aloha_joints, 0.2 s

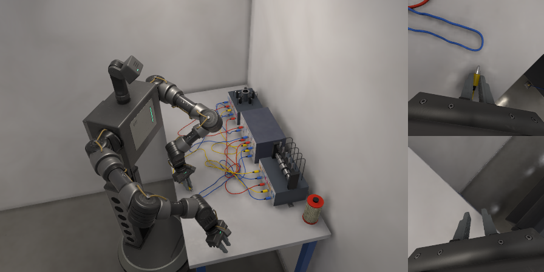R joints 94 36 -121 90 -45 -19 -36, 652 -308 91, 46 -2 -89, -5 -100 0, 26. L joints 84 -14 -126 120 -70 -42 23, 338 -2 21, 33 -14 -93, -39 -92 0, 13. Torso joints 938. Base. Camera 869 -997 1413, -29 68 -67, 93 35 -4
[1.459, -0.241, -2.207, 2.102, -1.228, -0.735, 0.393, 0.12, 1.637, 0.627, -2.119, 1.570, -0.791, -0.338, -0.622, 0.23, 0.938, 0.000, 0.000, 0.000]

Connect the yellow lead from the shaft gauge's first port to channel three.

[1.517, -0.220, -2.170, 2.168, -1.254, -0.689, 0.457, 0.00, 1.637, 0.626, -2.119, 1.570, -0.792, -0.339, -0.622, 0.23, 0.939, 0.000, 0.000, 0.000]
